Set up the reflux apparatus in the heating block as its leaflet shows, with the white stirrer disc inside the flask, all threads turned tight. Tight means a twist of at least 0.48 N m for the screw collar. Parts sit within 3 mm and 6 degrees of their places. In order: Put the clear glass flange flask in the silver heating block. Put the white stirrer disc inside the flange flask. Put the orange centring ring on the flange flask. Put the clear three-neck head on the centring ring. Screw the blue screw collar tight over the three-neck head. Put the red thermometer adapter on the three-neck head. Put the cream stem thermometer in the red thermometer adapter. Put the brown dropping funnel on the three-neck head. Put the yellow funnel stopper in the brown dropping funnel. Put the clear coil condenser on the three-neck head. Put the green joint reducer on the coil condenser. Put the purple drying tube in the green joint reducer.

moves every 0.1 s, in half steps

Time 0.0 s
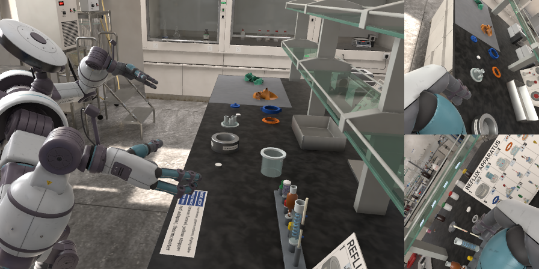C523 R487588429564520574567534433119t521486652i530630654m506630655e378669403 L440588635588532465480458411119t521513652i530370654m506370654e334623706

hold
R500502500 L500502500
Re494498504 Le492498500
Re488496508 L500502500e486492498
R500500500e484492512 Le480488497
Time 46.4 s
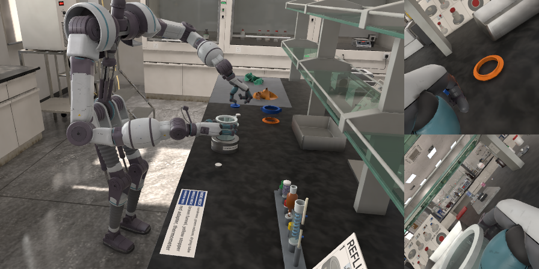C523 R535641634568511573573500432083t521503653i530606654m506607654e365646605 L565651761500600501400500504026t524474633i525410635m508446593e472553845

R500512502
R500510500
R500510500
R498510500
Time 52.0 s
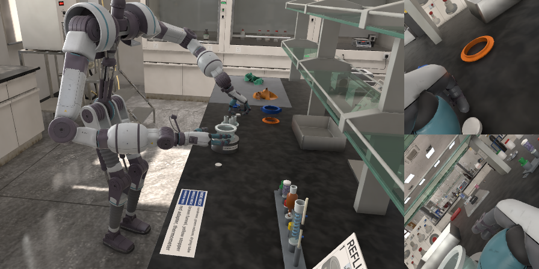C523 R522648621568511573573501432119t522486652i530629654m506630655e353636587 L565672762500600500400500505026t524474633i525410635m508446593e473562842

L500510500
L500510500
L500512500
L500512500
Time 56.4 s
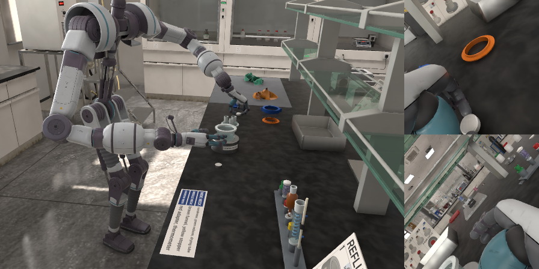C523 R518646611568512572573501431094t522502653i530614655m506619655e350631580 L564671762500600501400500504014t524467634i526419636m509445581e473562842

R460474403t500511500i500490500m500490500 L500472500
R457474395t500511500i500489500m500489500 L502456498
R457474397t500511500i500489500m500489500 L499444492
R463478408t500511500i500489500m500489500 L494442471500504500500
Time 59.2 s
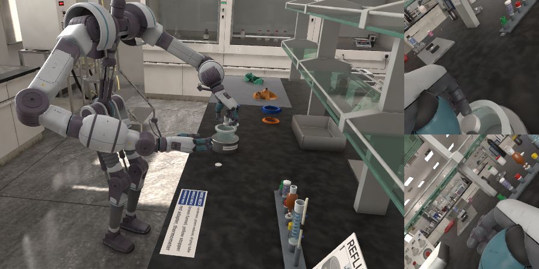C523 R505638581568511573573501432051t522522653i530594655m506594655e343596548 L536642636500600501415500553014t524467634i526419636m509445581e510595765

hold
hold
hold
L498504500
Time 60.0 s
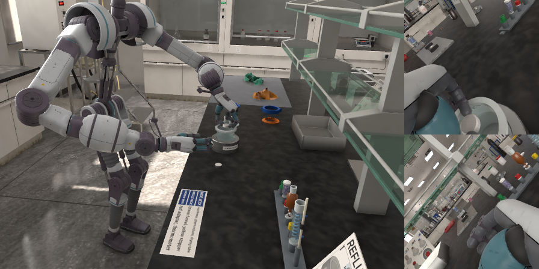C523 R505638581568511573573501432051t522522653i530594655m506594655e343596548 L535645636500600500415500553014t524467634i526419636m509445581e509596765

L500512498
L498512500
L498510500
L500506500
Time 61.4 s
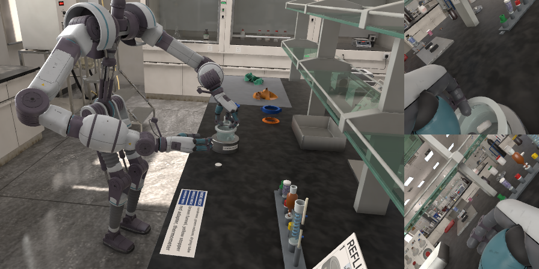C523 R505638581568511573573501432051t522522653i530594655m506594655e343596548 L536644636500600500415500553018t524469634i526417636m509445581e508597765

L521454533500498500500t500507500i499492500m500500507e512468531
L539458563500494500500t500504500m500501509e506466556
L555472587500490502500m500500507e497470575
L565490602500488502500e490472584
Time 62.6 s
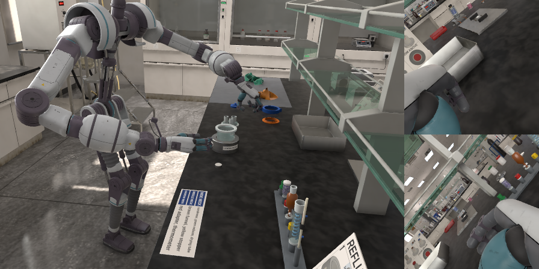C523 R505638581568512573573501432051t522522653i530594655m506594655e343596548 L569641688500600500407500536026t524474634i525410635m509446592e501581805

L567520603500492500500e475476550
L565520604500492500500e476478544
L565522604500492500500e479478539
L565524604500490500500e483482535
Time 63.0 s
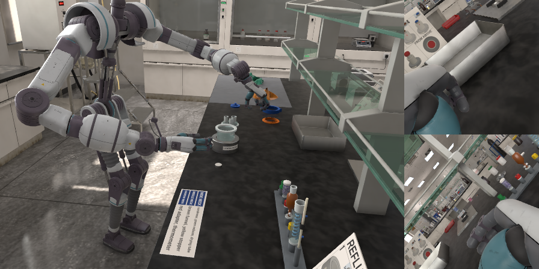C523 R505638581568511573573501432051t522522653i530594655m506594655e343596548 L583645709499600500405499531026t524474634i525410635m509446592e497576815

L565524602500490500500e484484531
L567520600500490498500e485486524
L563520598500492498500e487488520
L553518585500494500500e492492515
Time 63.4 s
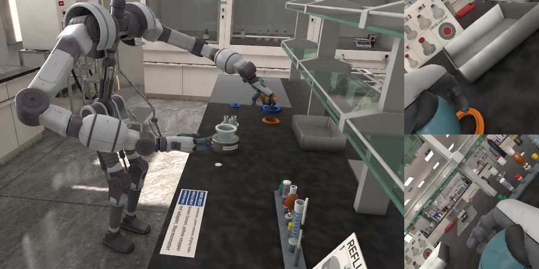C523 R505638581568511573573501432051t522522653i530594655m506594655e343596548 L597650732499600500403500524026t524474634i525410635m509446592e494573820

L544516570500496500500e495494511
L531510548500496498500
L520504529
L508504513
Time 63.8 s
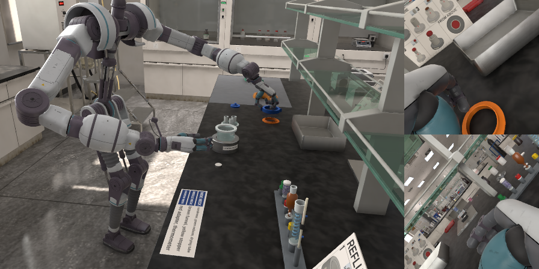C523 R505638581568511573573501432051t522522653i530594655m506594655e343596548 L603652741500600499402500522026t524474634i525410635m509446592e493572821

hold
hold
Lt500498499i500501500
Lt500495500i500505501
Lt500498500i500502500
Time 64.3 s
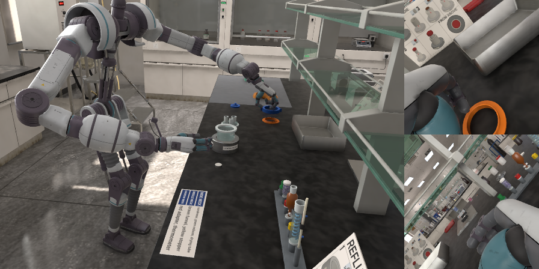C523 R505638581568511573573501432051t522522653i530594655m506594655e343597548 L603652741500600499402500522022t524471633i525412635m509446592e493572821

hold
Lt500500499i500501500
Li500503499m500500499
Lt500501500i500501500m500500501
Lt500501500
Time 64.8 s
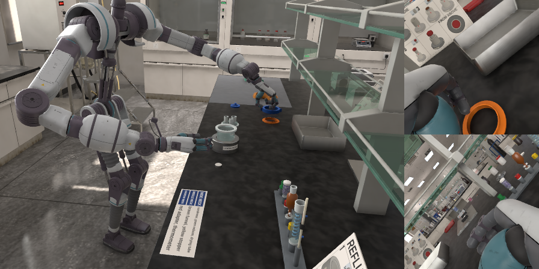C523 R505638581568511573573501432051t522522653i530594655m506594655e343597548 L603652741500600499402500522021t524472633i525414635m509446593e493572821

Lt500498500i500502500m500500499
Lt500499500i500501500m500499500
hold
Lt500499500m500500501
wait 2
L500510500
L498522500
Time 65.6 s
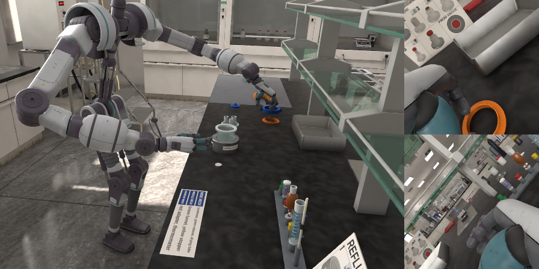C523 R505638581568511573573501432051t522522653i530594655m506594655e343597548 L603653741500600499402500522019t524469633i525415635m509446593e493572821

L498544502502500502500
L498558502
L498566502
L498564500
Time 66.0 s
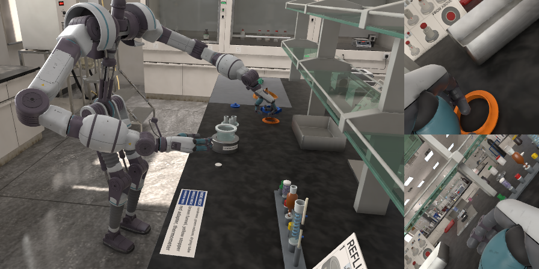C523 R505638581568511573573501432051t522522653i530594655m506594655e343597548 L603665742499600500402499522019t524469633i525415635m509446593e493577819

L498550502
L500532500500498498500
L500516502
hold
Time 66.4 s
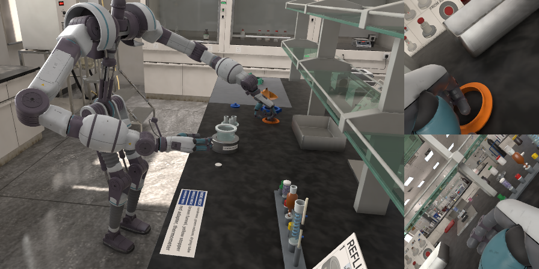C523 R505638581568511573573501432051t522522653i530594655m506594655e343597548 L603671742500600500402499521019t524469633i525415635m509446593e493580817

L500500500
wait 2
L500502500
L500504500
L500508500
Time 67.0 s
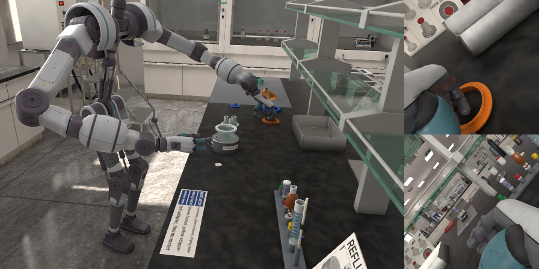C523 R505638581568511573573501432051t522522653i530594655m506594655e343597548 L603671742500600500402500521019t524469633i525415635m509446593e493581817

L500510500
L500512500e503498495
L500510500
L500508500
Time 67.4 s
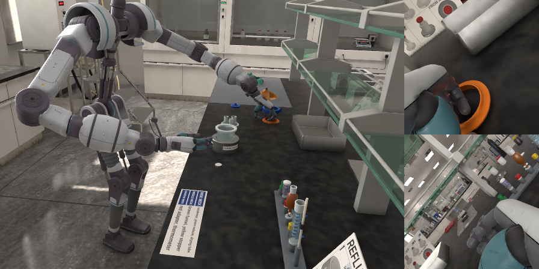C523 R505638581568511573573501432051t522522653i530594655m506594655e343596548 L603673742500600500402500521019t524469633i525415635m509446593e493581816

L498512500
L500500500i500499501
hold
hold
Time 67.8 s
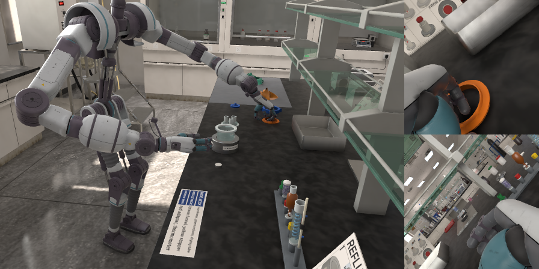C523 R505638581568511573573501432051t522522653i530594655m506594655e343596548 L603673742500600500402500521019t524469633i525415635m509446593e493581816

hold
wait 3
Lt500496501i500504501
hold
Lt500496500i501505500
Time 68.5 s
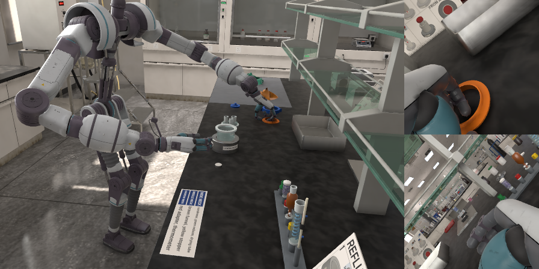C523 R505638581568511573573501432051t522522653i530594655m506594655e343596548 L603673742500600500402500521014t524466634i526418635m509446593e493581816

Lt500497500i501505500
Li501505500
Li500505500
Lt499498499i500505500
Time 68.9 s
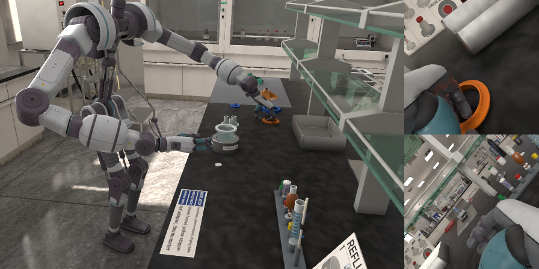C523 R505638581568511573573501432051t522522653i530594655m506594655e343596548 L603673742500600500402500521008t524464634i527424635m509446593e493581816

Lt499497499i500505500
Lt500497500i501504501
Lt500496500i500504500
Lt500496500i500505500
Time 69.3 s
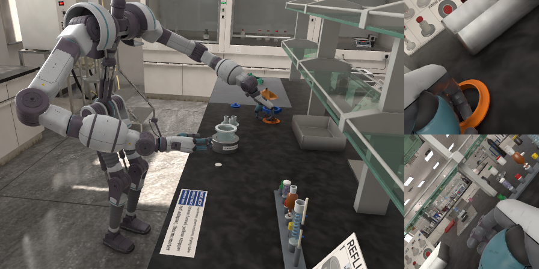C523 R505638581568511573573501432051t522522653i530594655m506594655e343596548 L603673742500600500402500521003t524461633i527429635m509446593e493581816

Lt500500499i500501500
Lt501498499i501502499m500500498
Lt501496498i501504498m500501496
L500502500
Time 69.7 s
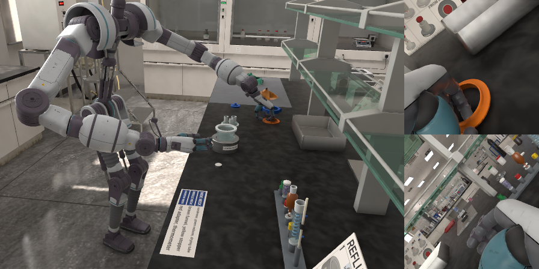C523 R505638581568511573573501432051t522522653i530594655m506594655e343596548 L603673742500600500402500521002t524460633i528430635m509446591e493581816

Lt501494498i501505498m500500496
Lm500500496
Lm500500496
Li500505498m500500496
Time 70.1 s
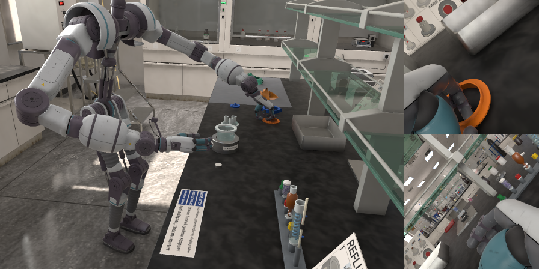C523 R505638581568511573573501432051t522522653i530594655m506594655e343596548 L603673742500600500402500521001t524459633i528430635m509446585e493581816

hold
L500496500500502500500m500500496
L500490502
L500484502m500499497
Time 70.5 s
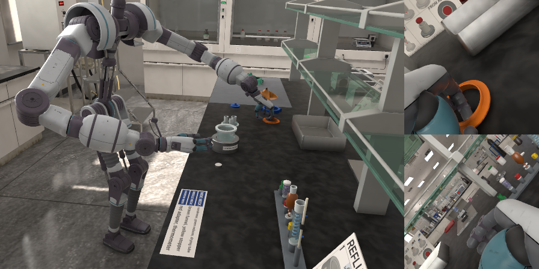C523 R505638581568511573573501432051t522522653i530594655m506594655e343596548 L603673742500600500402500522001t524459633i527430636m509446581e493580816

L500480500
L500476498
L500468498t500496499m500499498
L498450498
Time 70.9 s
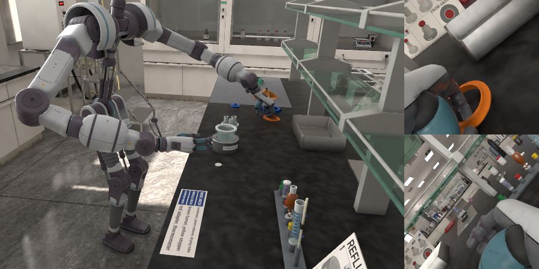C523 R505638581568511573573501432051t522522653i530594655m506594655e343596548 L603668742500600500402500522001t524459633i527430636m509445579e493578818

L490438489
L473438464500502500500
L450450434500506500500
L433456411500508500500e504494499
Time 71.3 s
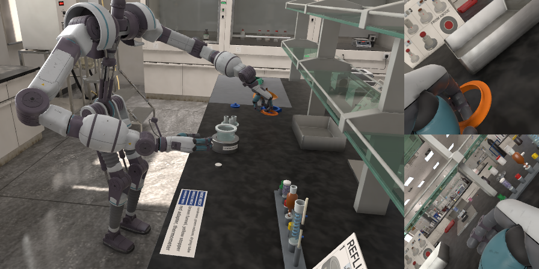C523 R505638581568511573573501432051t522522653i530594655m506594655e343596548 L596655733500600500403500524001t523459633i527430636m509444578e492575820

L425458398500508500500e507496493
L420458392498510500500e510502486
L418460391498512500500e511510480
L418460391500512500500e516514473
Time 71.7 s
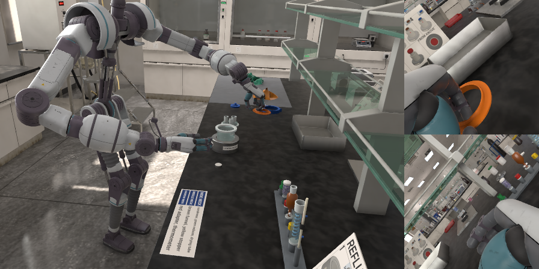C523 R505638581568511573573501432051t522522653i530594655m506594655e343596548 L580647711501600499405501531001t523459633i527430636m509444578e494575818

L420458390500512500500e520516467
L420460392500510500500e523518460
L418462391500510500500e526522454
L418462391500510500500e529524445
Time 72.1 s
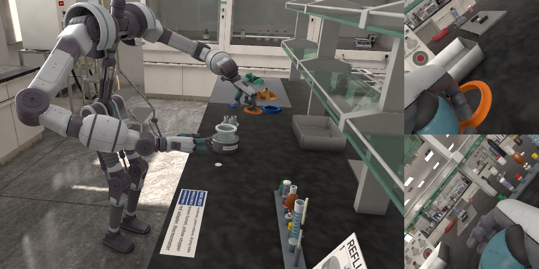C523 R505638581568511573573501432051t522522653i530594655m506594655e343596548 L563639690502600499407502538001t523459633i527430636m509444578e498579811

L418464391500510500500e529526437
L418466391498510500500e530526429
L415474389500512500500e529530423
L415482389500514500500e527532417
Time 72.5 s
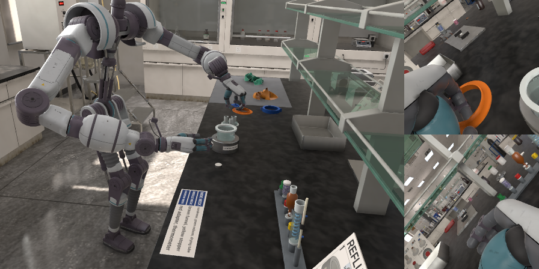C523 R505638581568511573573501432051t522522653i530594655m506594655e343596548 L546633668502600499411503545001t523459633i527430636m509444578e504585797

L417490389500514498500e524534412
L420510394498514498500e516538413
L426530406500512498500e509542420
L442538421500510500500e500540431
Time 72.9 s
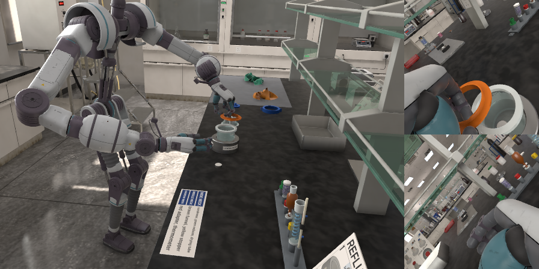C523 R505638581568511573573501432051t522522653i530594655m506594655e343596548 L531636647504600498415504552001t523459633i527430636m509444578e507592779

L457540441498506500500e495534448
L475536467e492524473
L488528488
L498512498
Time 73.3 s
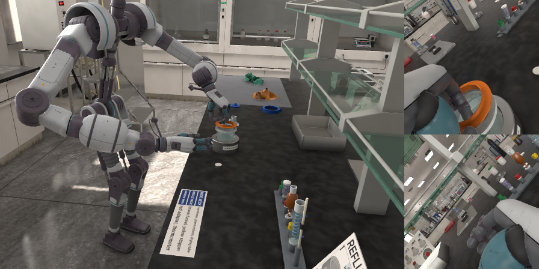C523 R505638581568511573573501432051t522522653i530594655m506594655e343596548 L526642641503600498416504554001t523459633i527430636m509444578e506597772

hold
hold
hold
Lt501496499i501506497
L500502502500500498500
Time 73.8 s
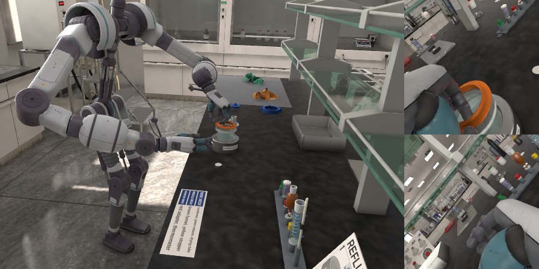C523 R505638581568511573573501432051t522522653i530594655m506594655e343596548 L526643641503600497416504554002t523459633i527430636m509444578e506598772

L502506502499500494500
L503510504501500492500
L502512502
L502512502
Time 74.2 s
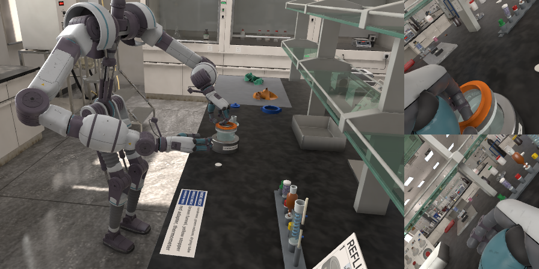C523 R505638581568511573573501432051t522522653i530594655m506594655e343596548 L527645641507600498416507554002t523459633i527430636m509444578e505599773

L502514500
L500512500
L500500500
hold
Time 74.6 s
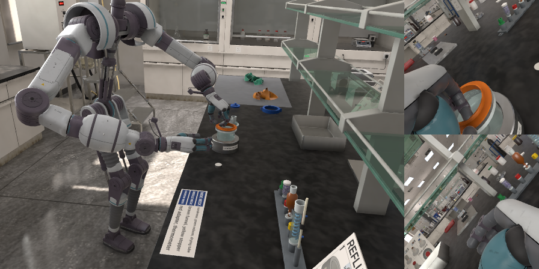C523 R505638581568511573573501432051t522522653i530594655m506594655e343596548 L527646642507600498416507554001t523459633i527430636m509444578e505599773

hold
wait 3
R500500502
R503496508 Lt501498500i501503499
R507494519498498502500 L498498500t500501500i500499500
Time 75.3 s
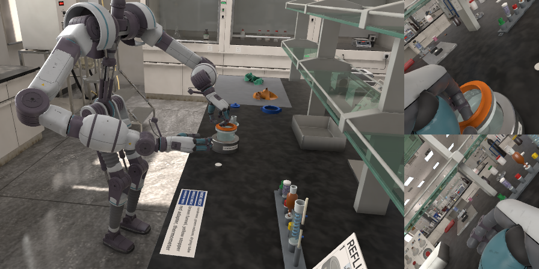C523 R505638582568511573573501432051t522522653i530594655m506594655e343597549 L527646642507600498416507554002t523459633i527430636m509444578e505599773

R516486538497494505500
R523480559493492505500 L500496500t500501500
R532470582489488508500 L502488500t500501500i500499500
R539468600487484510500 L502476502498502500500t500502500i500498500
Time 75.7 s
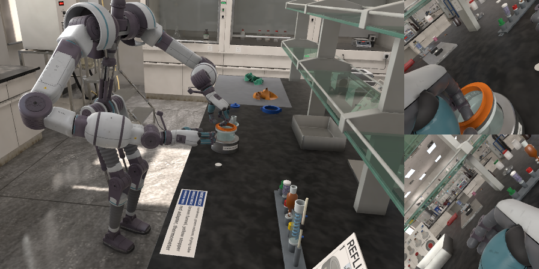C523 R509635593563517575577501436051t522522653i530594655m506594655e345602552 L527645641507600498416507554004t523461633i527428636m509444578e505599773

R544462611484482512500 L511456508494504503500t500506500i499494499m500500502
R547466617480480513500 L527442520491508507500t501508501i499490499m500501507
R548470620478476513500 L554432537482518517500t501510502i499488499m500502509
R550476620476474514500 L572430550474528528500t501510502i499488500m500502509
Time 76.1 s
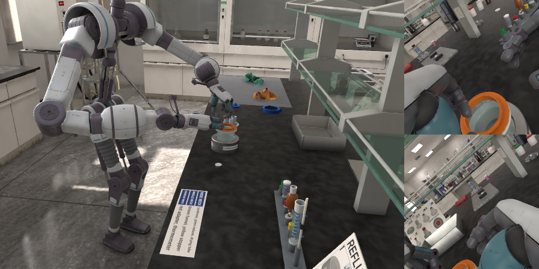C523 R518628616550532580585500447051t522522653i530594655m506594655e358610556 L532634644502600491419507559017t524469634i526418635m509446585e506593780

R547488616476474514500 L581436555467532535500t499510504i498489500m500500507e484452599
R544494613475476512500 L578440551465532537500t496510509i497490505m500499505e474488570
R541498605475478512500 L574446548467532537500t496510513i497490511e473520534
R541504601477478509500e608504519 L573446544469532539500t499509513i498492514e480540499
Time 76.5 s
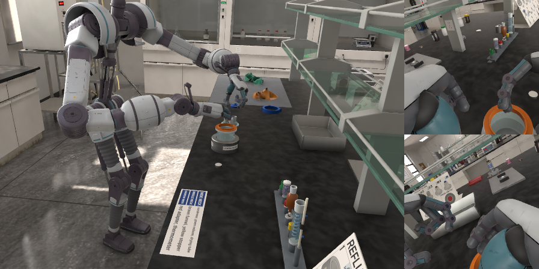C523 R526627637535547581592500460051t522522653i530594655m506594655e379614559 L544623653478594475431503573034t522481641i524406639m509446592e503589794

R543508601477476507500e610498523 L575444544471534540500t503510509i499494512m500500501e493540467
R545516605475476508500e614500534 L579444545474534544500t502510505i499490508e514520443
R546522611475476508500e614504546 L579442545476534544500t502509502i500492504
R544528611475476506500e613502553 L573446542481528539500t500507500i500491501
